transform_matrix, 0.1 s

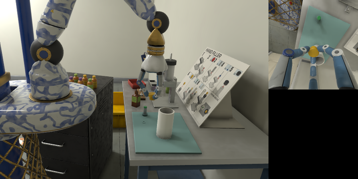R 446 -78 947, 1 0 -100, 98 -22 1, 24, tips 0 -19 146, 18 11 146, -17 10 145. Base. Camera 296 -801 1234, 11 93 -35, 99 -9 5
matrix: 0.217 0.976 0.005 0.446 0.976 -0.217 0.000 -0.078 0.001 0.005 -1.000 0.947; gripper: 0.024; thumb: 0.000 -0.019 0.146; index: 0.018 0.011 0.146; middle: -0.017 0.010 0.145
base: 0.000 0.000 0.000

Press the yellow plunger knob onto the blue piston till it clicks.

matrix: 0.218 0.976 -0.001 0.468 0.976 -0.218 0.005 -0.039 0.005 -0.002 -1.000 0.986; gripper: 0.009; thumb: 0.000 0.002 0.135; index: -0.008 -0.006 0.128; middle: 0.008 -0.004 0.130
